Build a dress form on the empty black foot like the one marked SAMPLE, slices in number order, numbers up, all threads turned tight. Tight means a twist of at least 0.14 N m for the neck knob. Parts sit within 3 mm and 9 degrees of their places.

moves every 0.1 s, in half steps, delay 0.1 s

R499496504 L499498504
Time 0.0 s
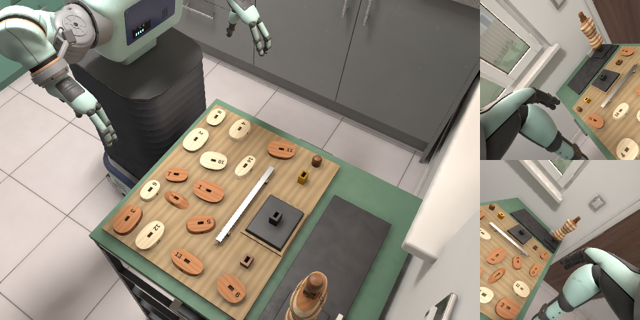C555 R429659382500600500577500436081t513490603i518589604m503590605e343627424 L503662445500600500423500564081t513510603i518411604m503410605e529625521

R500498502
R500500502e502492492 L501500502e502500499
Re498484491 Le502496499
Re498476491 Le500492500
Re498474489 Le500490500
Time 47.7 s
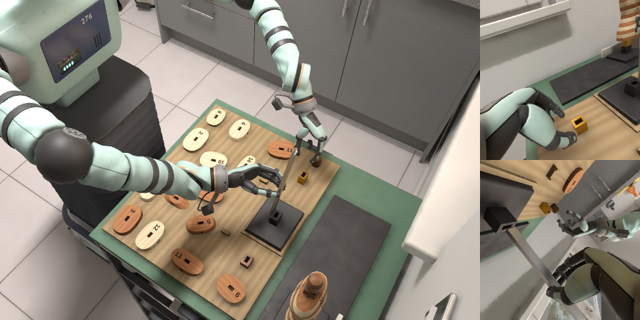C555 R520703372585500448552508585010t512527604i518550605m504550606e425644353 L542726411475589462417500555017t513481604i513440605m505464562e505669507

R500498500504500493500t500505498i500498499m500497498
R498498501503500495500t499504499i500499500
R498498501503500497500t499503499m500498499
R498496500503500497500t499505498i500497499
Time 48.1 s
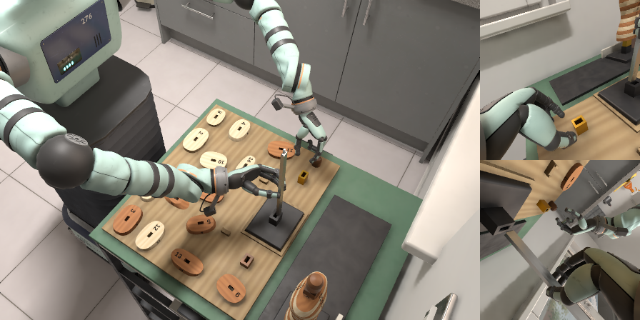C555 R521704372585499448552503585011t513527604i518551605m503549605e425647353 L542726411475589462417500555017t513481604i513440605m505464562e505670507

hold
Rt499505499
Rt499507498i499496499m500497499
Rt500511497i499494498m500496498
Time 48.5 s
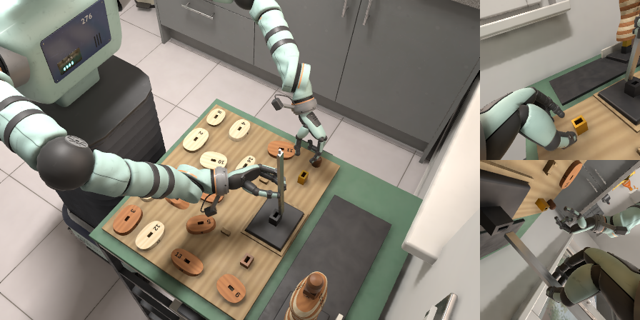C555 R521704372585498448552501585011t513527604i518550605m503549605e425648353 L542726411475589462417500555017t513481604i513440605m505464562e505669507

hold
Rt500510497
R496498501m500496499
Rt499509498
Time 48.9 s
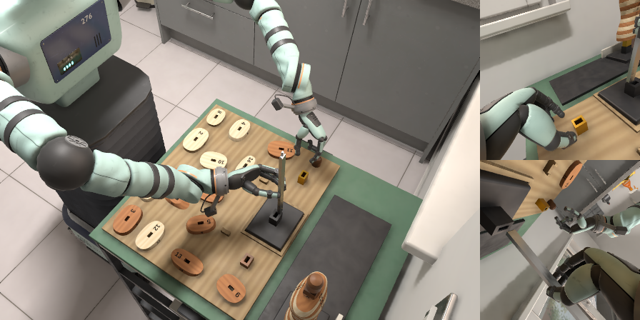C555 R521704372585498448552501585010t513527604i517550605m503549605e425648353 L542726411475589462417500555017t513481604i513440605m505464562e505669507

R494496499m500497499
R492496498t499508498i500495499
R492496498t499507498i500496499
R492496498t499505498i500497499m501498499
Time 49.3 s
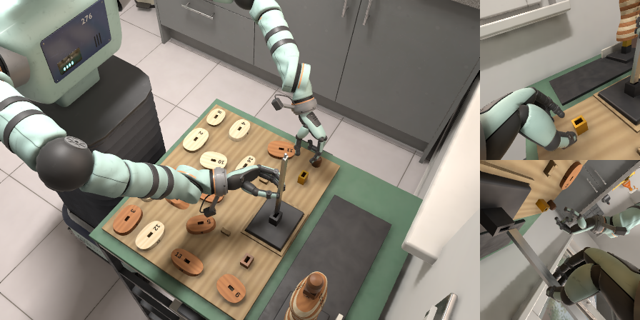C555 R520704371585498448552501585010t512527605i518550605m503549605e424648352 L542726411475589462417500555017t513481604i513440605m505464562e505669507

R492498498t499504499i500498499
R492498498t499503499i500499499
R494496499t499504499
R496496499t500506498i500497499
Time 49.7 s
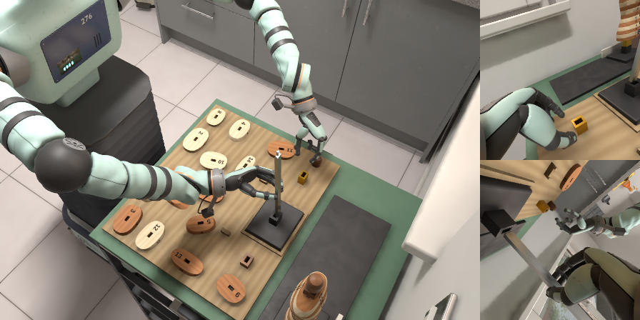C555 R519704371585498448552501585011t512527605i518550605m504549605e424649352 L542726411475589462417500555017t513481604i513440605m505464562e505670507

R496496499t500508498i500496499
Rt500509498i500495499m500497499
Rt500510497i499494498m500496498
hold
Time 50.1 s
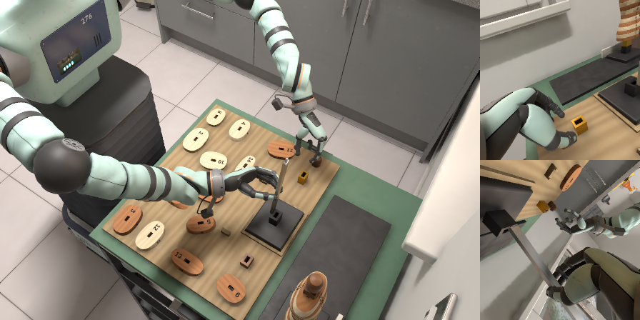C555 R519704371585498448552501585010t513527604i518551605m504550606e423649352 L542726411475589462417500555017t513481604i513440605m505464562e505670507

Rt499507498i500496499
Rt499506498m500497499
R500496500i500496499
R500496498
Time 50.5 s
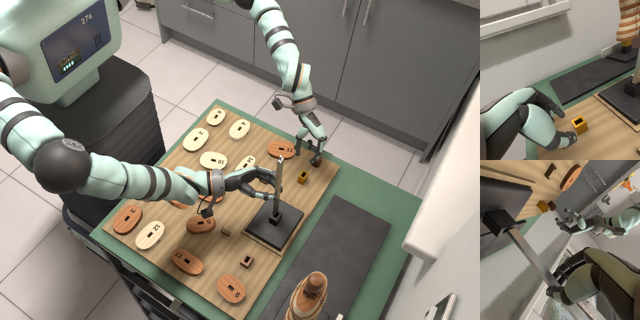C555 R519704371585498448552501585010t513527604i518551605m504549605e423649352 L542726411475589462417500555017t513481604i513440605m505464562e505669507

R500494498i499497499
R503494497
R503496497
R503496497
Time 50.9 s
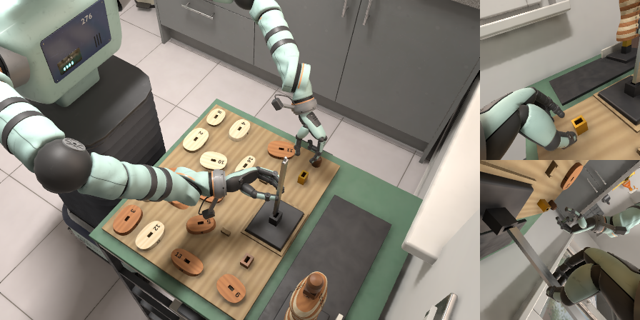C555 R520704370585498448552501585010t513527604i518551605m504550605e424649352 L542726411475589462417500555017t513481604i513440605m505464562e505669507

R503494497
hold
R498496500
hold
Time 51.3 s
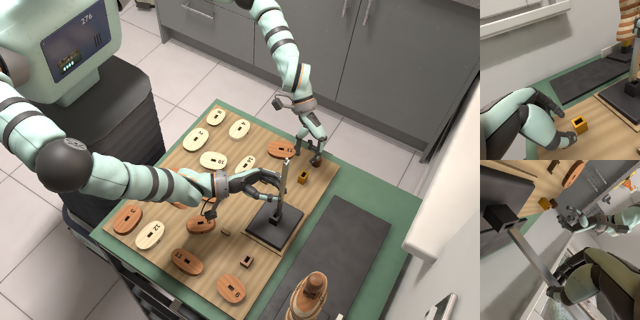C555 R521704369585498448552501585010t513527604i517551605m504550605e424649352 L542726411475589462417500555017t513481604i513440605m505464562e505669507

hold
hold
hold
hold
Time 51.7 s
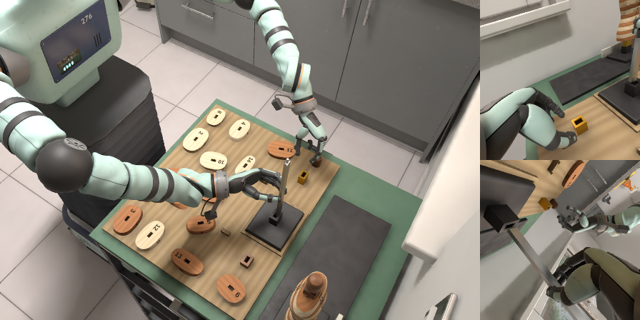C555 R521704369585498448552501585010t513527604i517551605m504550605e424649352 L542726411475589462417500555017t513481604i513440605m505464562e505669507

hold
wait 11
R496496499
hold
R494496501
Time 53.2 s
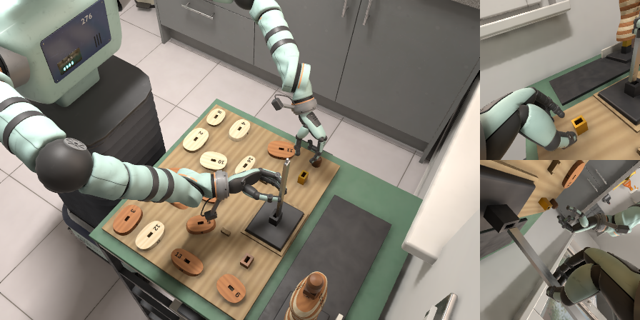C555 R521704369585498448552501585010t513527604i517551605m504550605e424649352 L542726411475589462417500555017t513481604i513440605m505464562e505669507

R494496501
R494498499
hold
R496498501e505502505
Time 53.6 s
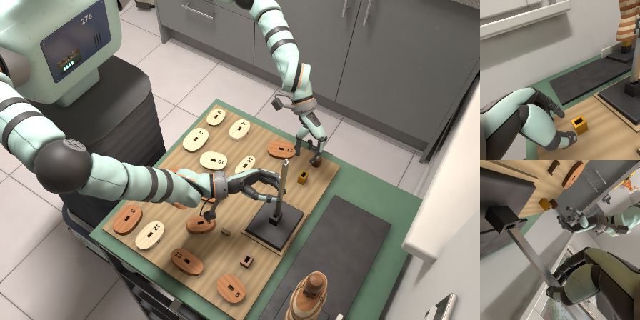C555 R520704369585498448552501585010t513527604i517551605m504550605e424649352 L542726411475589462417500555017t513481604i513440605m505464562e505669507

R496498501e505502505
R496498501e505502505
R496500501
hold
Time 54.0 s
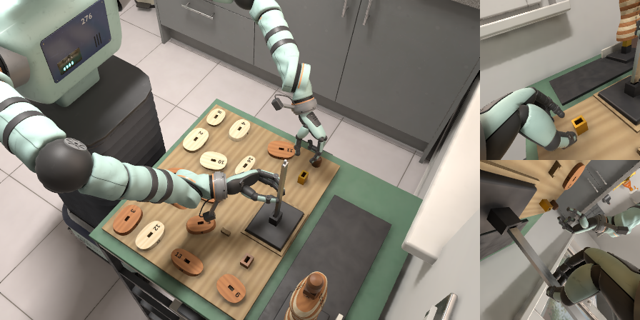C555 R520705369585498448552501585010t513527604i517551605m504550605e424649352 L542726411475589462417500555017t513481604i513440605m505464562e505669507

R498498500
R498498500
hold
hold
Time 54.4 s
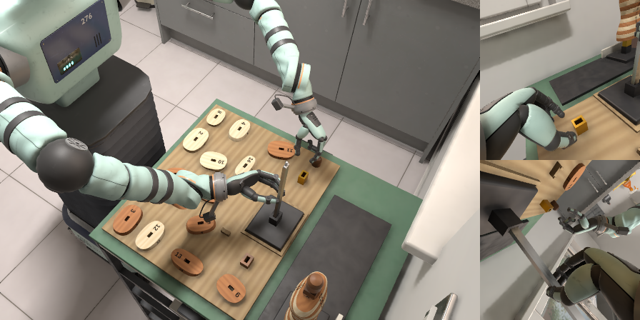C555 R520706369585498448552501585010t513527604i517551605m504550605e424649352 L542726411475589462417500555017t513481604i513440605m505464562e505669507

R497496503
R497496505
R496498507498498500500
R496498509496498499500
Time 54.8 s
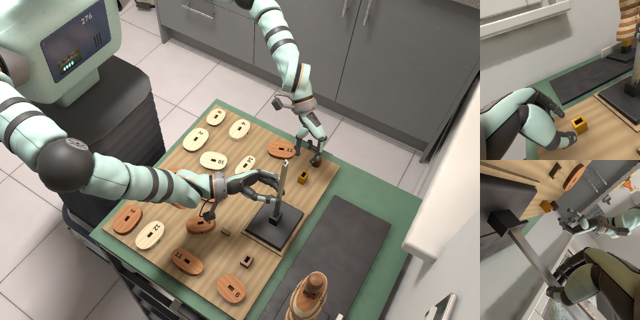C555 R520706370585498448552502585010t513527604i517551605m504550605e424649353 L542726411475589462417500555017t513481604i513440605m505464562e505669507

R496500509496500499500
R496502509496500499500
R497508505
R497514503
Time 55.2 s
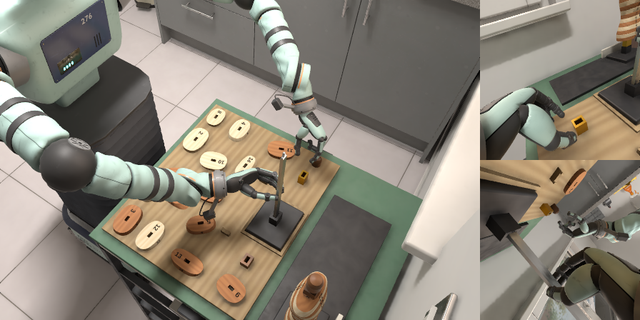C555 R520707372586496449552504586010t512527604i517551605m504550606e425650353 L542726411475589462417500555017t513481604i513440605m505464562e505669507

R498518501t500507498i500496499
R496518499
R496512501
R498506501
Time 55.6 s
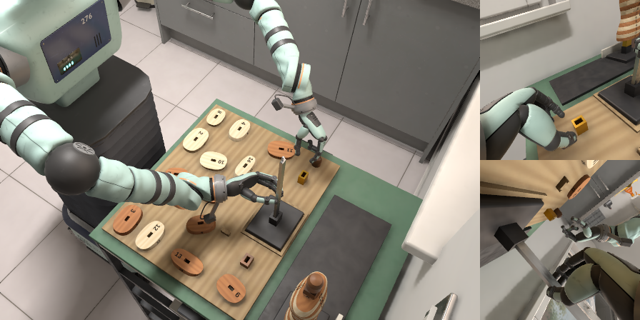C555 R520712372586496449552504586010t512527604i518550605m504550606e425654354 L542726411475589462417500555017t513481604i513440605m505464562e505669507

hold
R496498499
R496498499
Rt500506499
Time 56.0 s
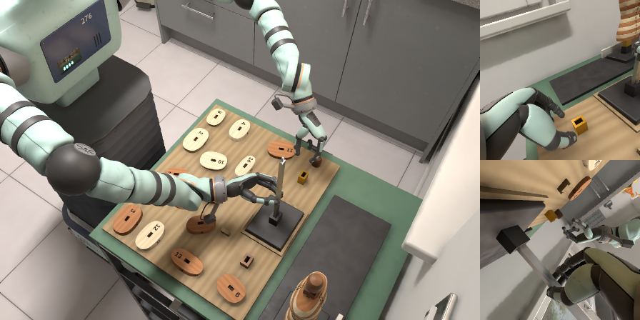C555 R520712372586496449552504586010t512527604i518550605m504550606e425656354 L542726411475589462417500555017t513481604i513440605m505464562e505669507

Rt500505499i500498499m500498499 L497498497
R498498500t500502500i500499500m500499500 L496504491
R498500500t500500499i500501500m500501500 L496512483
Rt500499500i500501500m500501500 L496524472
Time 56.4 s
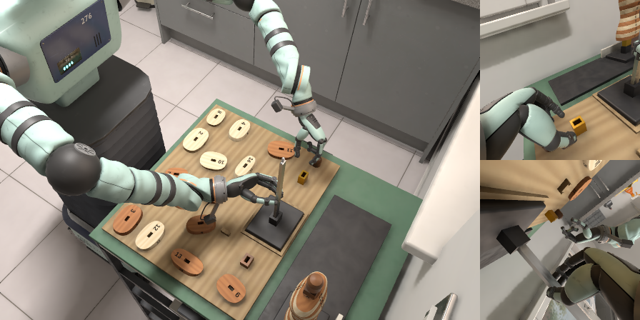C555 R520713372586496449552504586011t512527605i518551605m504550606e425656354 L542727409475589462417500555017t513481604i513440605m505464562e505670506

Rt501498500i500502500m500502500 L496532466
Rt501497500i500503500m500503500 L496532474
R496496501t501494500i500506500m500507500 L497526487
R488494507t500489500i500511500m500512500 L497518497
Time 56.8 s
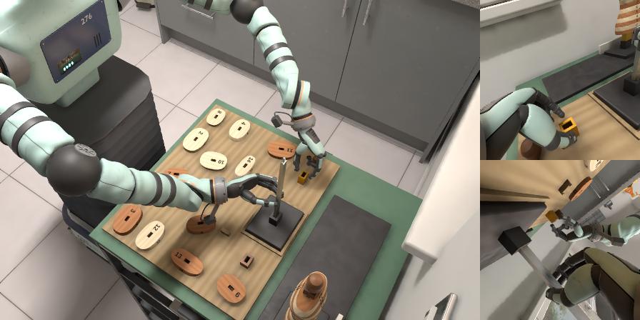C555 R520713372586497449552504586016t512524604i518553605m504553606e425656355 L541734403474589462417500556017t513481604i513440605m505464562e503675499

R478492513t500485500i500515500m500514500 L498510501
R466494521t500482500i500518500m500518499e494492492
R455496526502500500500t501482500i500518500m500517499e492492490
R457496519509504504500t501488500i500512500
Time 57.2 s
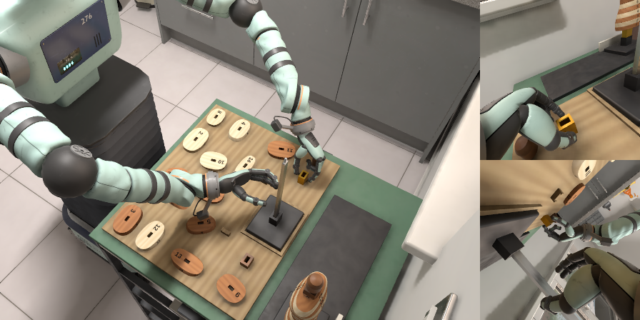C555 R514712376586497449552504586050t512508605i518570606m504570606e424655353 L542737403475589462417500556017t513481604i513440605m505464562e503677497

R465494508515506508500m500507500
R476494498522508511500
R482494488530510513500
R486494482531510516500e485482484
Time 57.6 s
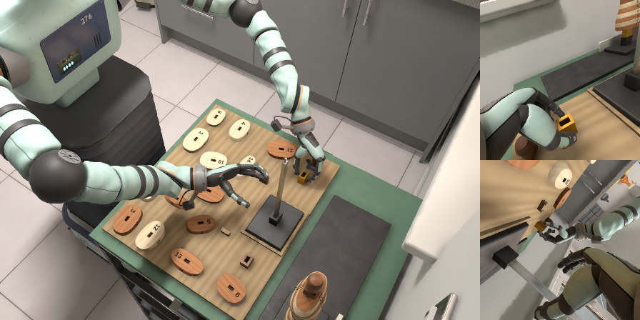C555 R508712376583511445556496583068t513499605i518579606m504579605e421653349 L542737403475589462417500555017t513481604i513440605m505464562e503677497

R486492482531512516500e487478487
R486492482531512516500e487480487
R486494482531510516500e485482486
R488494481531510516500e483482486
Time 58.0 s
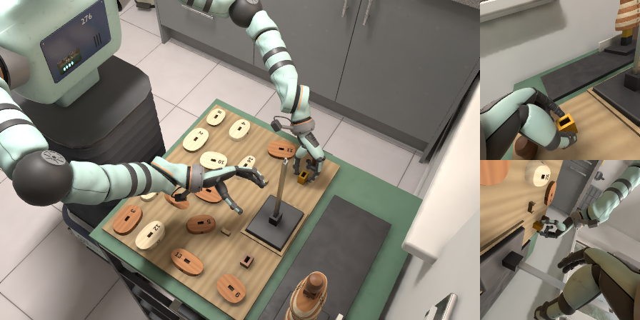C555 R504713372575534443564484575068t513499605i518579606m504580605e417648345 L542737403475589462417500555017t513481604i513440605m505464562e503677497

R488492483529512515500e484482488
R486494482531512516500e484480488
R486494480531512516500
R488494481531512516500
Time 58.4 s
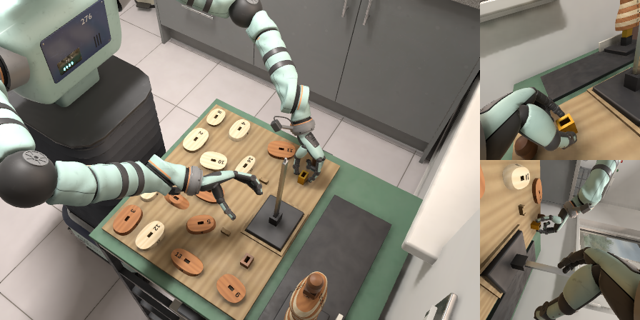C555 R502713368564556448573475564068t513499605i518579606m504580605e413644342 L542737403475589462417500555017t513481604i513440605m505464562e503677497

R488492481531510516500
R486492480531510516500
R486494480531512516500
R487494478529512515500
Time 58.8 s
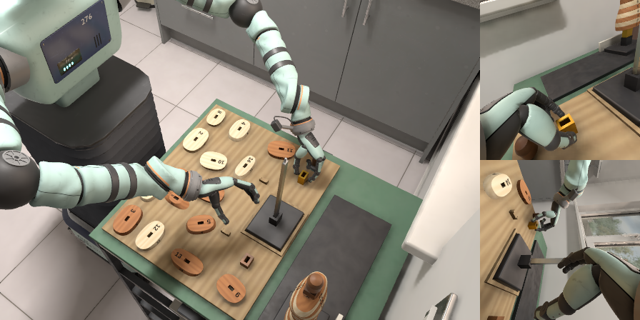C555 R499712364552575459581471551068t513499605i518579606m504580605e408640339 L542737403475589462417500555017t513481604i513440605m505464562e503677497

R487494478531510516500e490478498
R488496481531510516500e494476501
R488496481531512517500e492484498
R487496478531512517500e492486498
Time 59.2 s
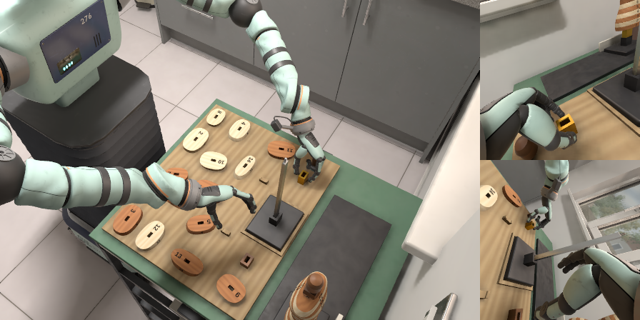C555 R496713360539588475589471536068t513499605i518579606m504580605e405635338 L542737403475589462417500555017t513481604i513440605m505464562e503676497

R487494478531512516500e496484501
R487494478531512516500
R487496478531510516500
R488498481529510515500
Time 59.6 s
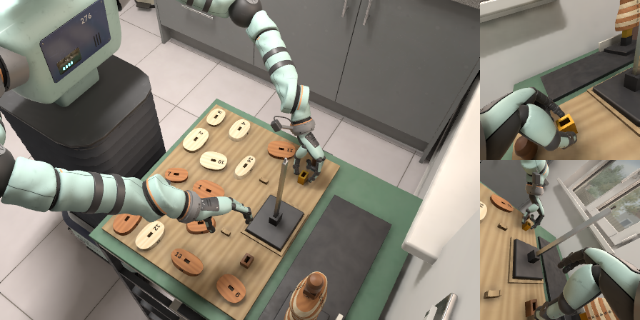C555 R493712355526596495595476521068t513499605i518579606m504580605e403631338 L542737403475589462417500555017t513481604i513440605m505464562e502676497

R488496481529512515500
R487496478531512516500
R487498478531510516500
R487498478531510517500
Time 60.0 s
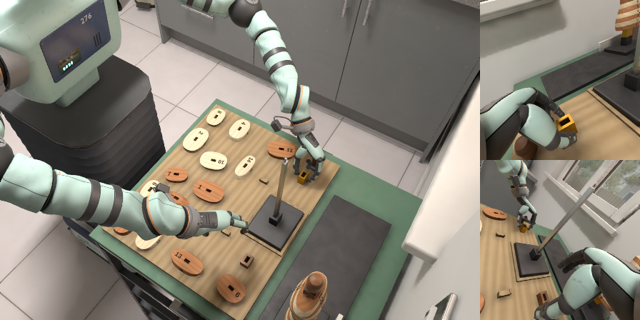C555 R490713351515598516598484508068t513499605i518579606m504580605e404628339 L542737403475589462417500555017t513481604i513440605m505464562e502676497

R487498478531512517500
R488498481529512515500
R488498483526510512500e510516500
R491498488518506510500e506516499
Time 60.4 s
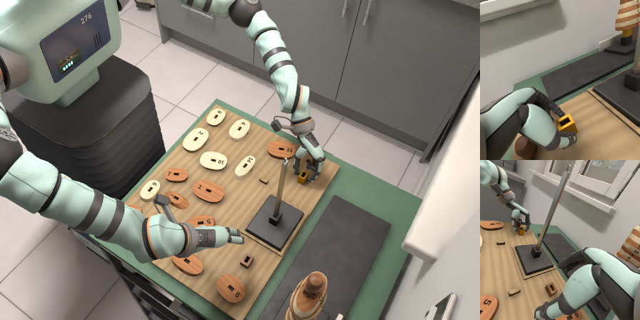C555 R487713347506592538600495497068t513499605i518579606m504580605e407626341 L542737403475589462417500555017t513481604i513440605m505464562e502676497

R492498492513504507500e504514499
hold
hold
hold
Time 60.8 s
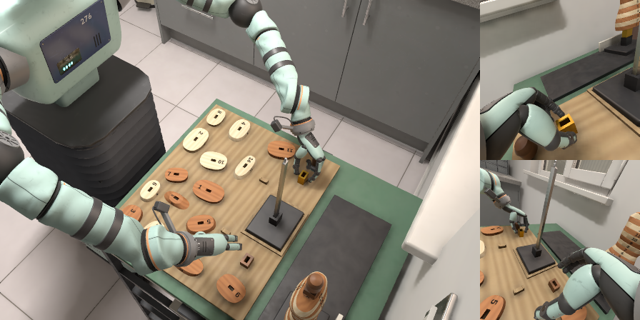C555 R486713346503589545600500494068t513499605i518579606m504580605e407628340 L542737403475589462417500555017t513481604i513440605m505464562e503677497

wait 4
Lt500495500i499505500
hold
Li500505500
Lt500496500i500506500
Lt500496500i501506500
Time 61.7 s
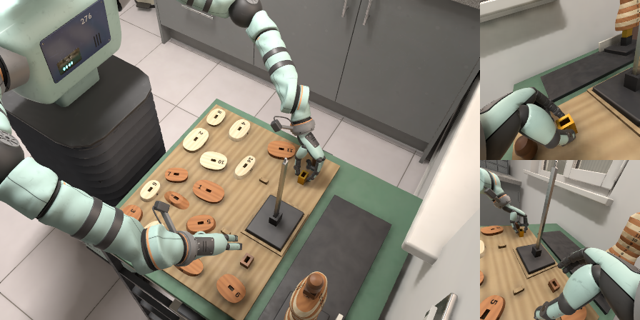C555 R486713346503589545600500494068t513499605i518579606m504580605e407628340 L542737403475589462417500555010t513477604i513444606m505464562e503677497

Lt500496500i501506500
Lt500498499i500504499
Lt500492498i501509497m500500499
Lt501486495i502515494m501500497
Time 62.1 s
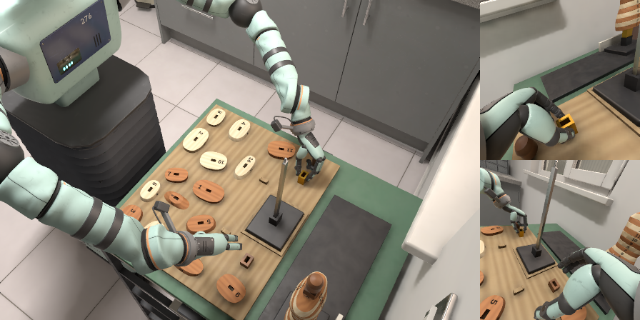C555 R486713346503589545600500494068t513499605i518579606m504580605e407628340 L542737403475589462417500555007t513475605i513448606m505464562e503676497

Lt502483495i503516494
L498490501t502483494i503516494m500500497
L496480501m500500497
L493458496
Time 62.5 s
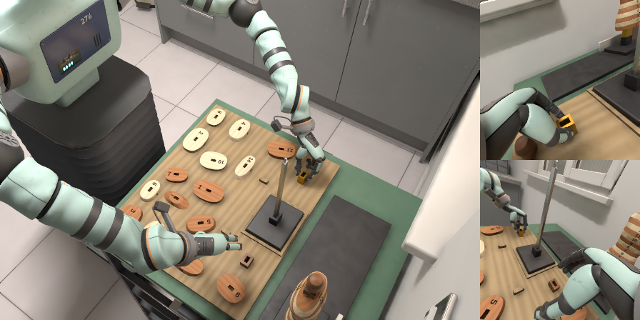C555 R486713346503589545600500494068t513499605i518579606m504580605e407628340 L542736403475589462417500555005t513475604i514449605m506464559e503676497

L488434491t502484495m500500497e512464501
L481414485
L476404478
L475398476m500500498
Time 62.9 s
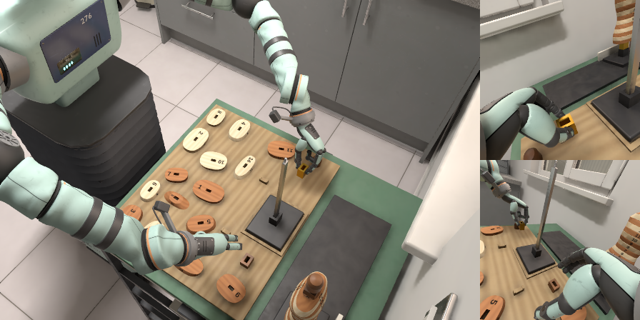C555 R486713346503589545600500494068t513499605i518579606m504580605e406628340 L539724401475589462417500555005t513474604i514449606m505464556e505669499

L473396475
L473396473
L475396474m500499498
L475396474
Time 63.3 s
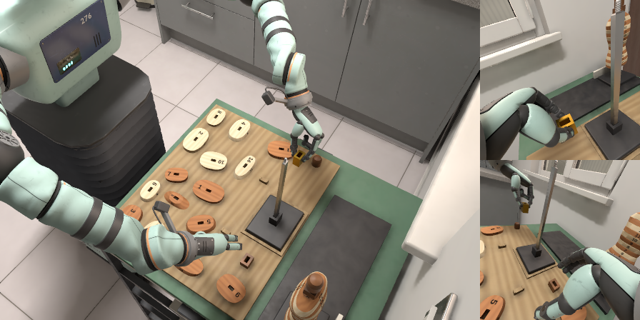C555 R486713346503589545600500494068t513499605i518579606m504580605e407628340 L534702395475589462417500555005t513474604i514449606m505464554e507659497

L473398475
L473398475
L476400472e496444464
L481412469
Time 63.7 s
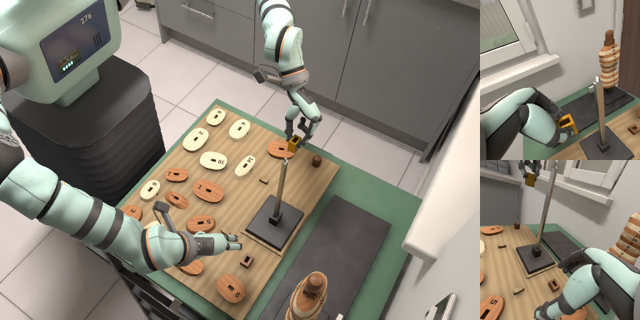C555 R486713346503589545600500494068t513499605i518579606m504580605e407628340 L529679389475589462417500555006t513474604i514449606m505463553e508647493

L485428466
L491448467
L496470474
L497486485t503484495
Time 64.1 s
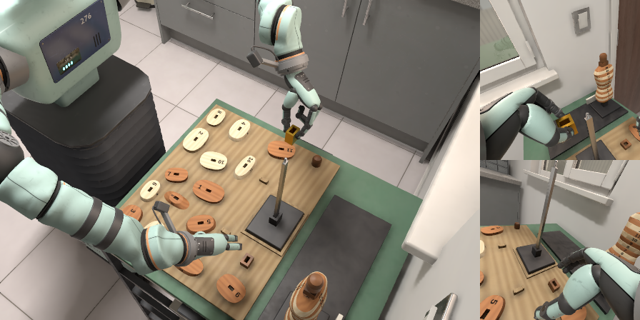C555 R486713346503589545600500494068t513499605i518579606m504580605e407628340 L526664381475589462417500555006t513474604i514449606m505463553e506638484

L499494496
L500496502
L497496503
hold
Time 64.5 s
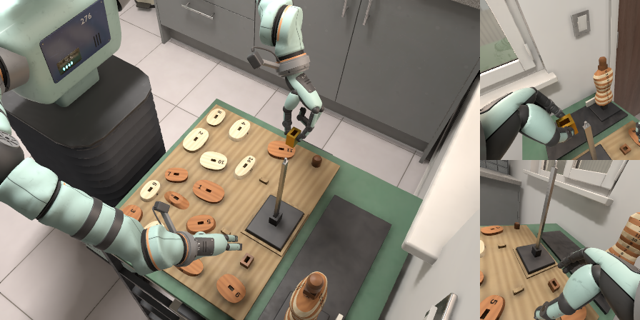C555 R486713346503589545600500494068t513499605i518579606m504580605e406628340 L526663379475589462417500555006t513474604i514449606m505463553e505638482

L497498497500498500500
L494498490
L488498481500496498500
L484498472502494499500
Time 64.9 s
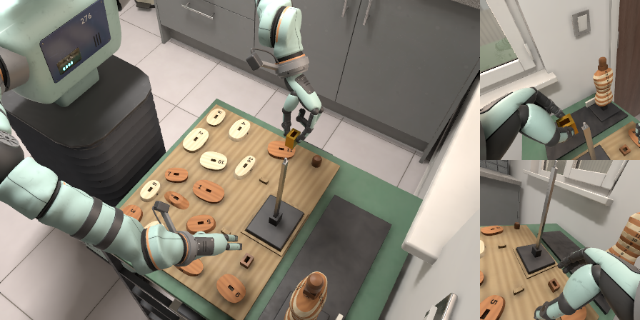C555 R486713346503589545600500494068t513499605i518579606m504580605e406628340 L526663378475589462416500555006t514474604i514449606m505463553e505638480

L484502472502494499500
L486508480
L490512489
L495518497
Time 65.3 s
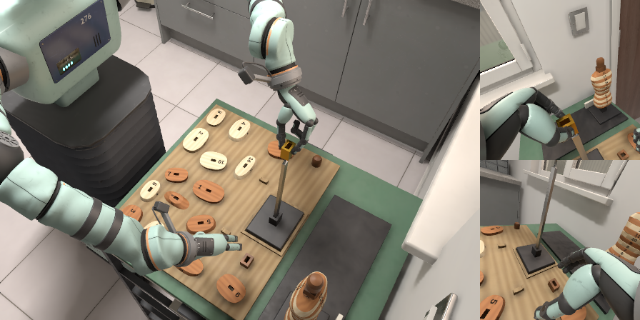C555 R486713345503589545600500494068t513499605i518579606m504580605e407628340 L523664372477590463414500552006t514474604i514449606m505463553e503637474

L498522501
L497524503
L497532503
L497544503
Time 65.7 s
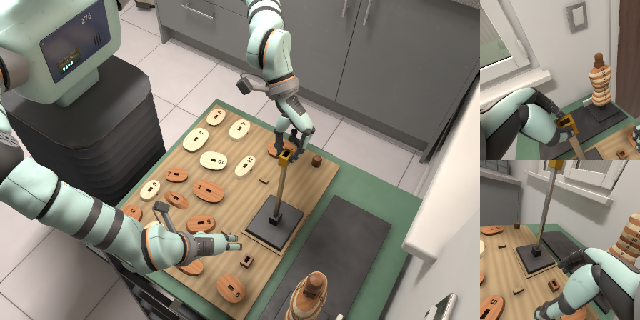C555 R486713346503589545600500494068t513499605i518579606m504580605e406628340 L522670371477590462414500552006t514474604i514449606m505463553e503640474

L497560503
L497574503t504484495
L497582503
L497586503
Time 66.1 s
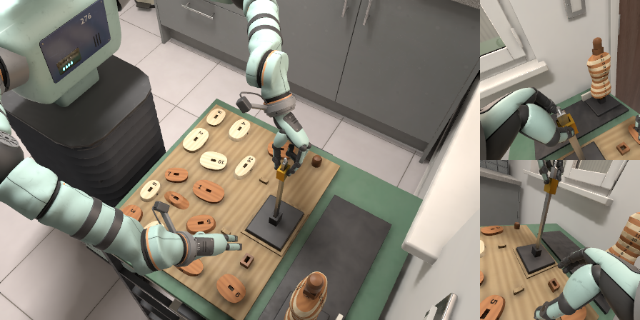C555 R486713346503589545600500494068t513499605i518579606m504580605e406628340 L522683371477590462414500552006t514474604i514449606m505463553e504648475

L497588503e495546495
L495588503e493546494
L495586505e489550493
L497586505e486552491
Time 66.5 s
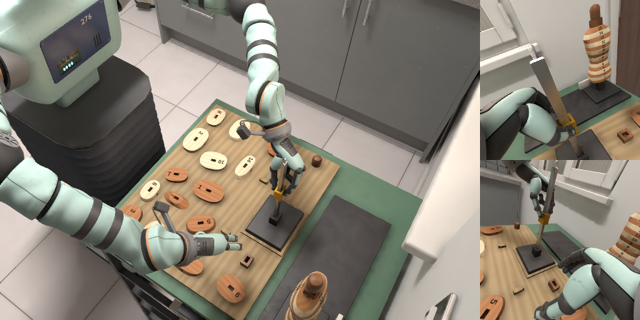C555 R486713346503589545600500494068t513499605i518579606m504580605e406628340 L522704371477590462414500552006t515474604i514449606m505463553e503658474

L495578503t501484495e484546488
L497566503
L497544503
L497522503
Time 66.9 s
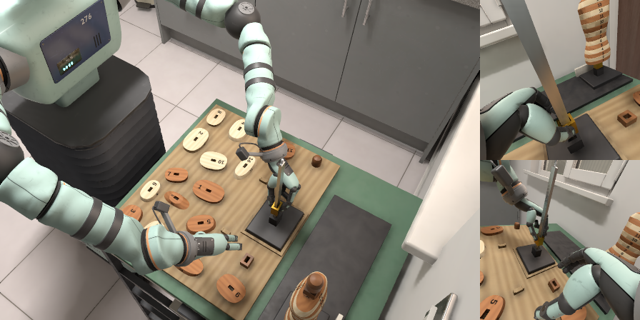C555 R486713346503589545600500494068t513499605i518579606m504580605e406628340 L522722371477590462414500552006t515474604i514449606m505463553e500668473

L497508503
hold
hold
R498500508500496500500 L498498501t501488496i501512496
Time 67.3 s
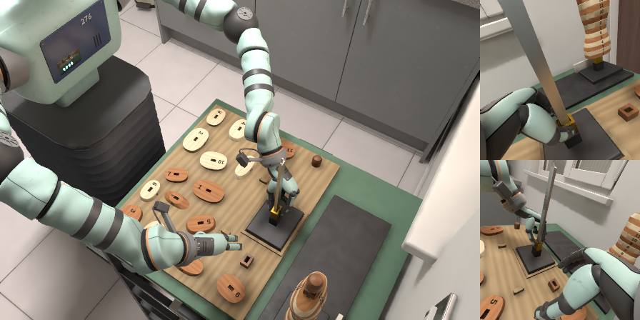C555 R486713346503589545600500494068t513499605i518579606m504580605e406628340 L521725371477590462414500552006t515474604i514449606m505463553e499670473

R498504516500490500500 L498500501t500496499i500504499
R498508526500480500500e510524500 Lt500501500i500499500
R496510536500472500500e515532499 Lt500501500i500499500
R496514542500468500500e517528506 Lt500502500i500499500
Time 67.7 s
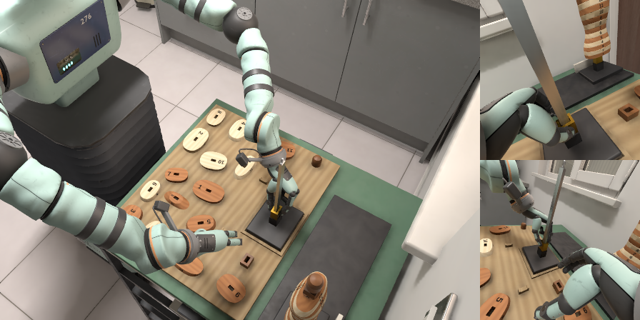C555 R486714349499589545600500503068t513499605i518579606m504580605e407630340 L521726371477590462414500552007t514475604i514448606m505463553e499670472

R496514544500466500500e522530509 L499496504t500502500i500498500
R497514547500466500500e526532512 L503492513t500506500i500493500m500500502
R497514547502466500500 L509488523t499511500i500488500m500501505
R495514548500464500500 L509482541t499515500i500485500m500500505
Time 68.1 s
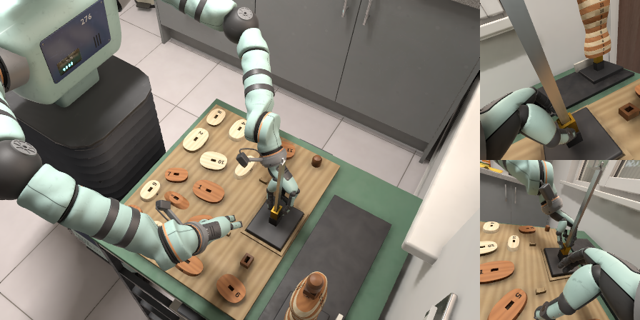C555 R485718358487589543596500528068t513499605i518579606m504580605e411636342 L522725372477590462414500552011t514478605i514445606m505463553e500670473

R495514548500464500500 L507478559t499517500i499483500m500500505
R497514549500466500500 L488482571500504502500t499517500i499484500m500500505
R497514549500466500500 L463490578500506502500t499511500
R495514548500464500500 L444500581500508500500i500494499m500500503e512498581
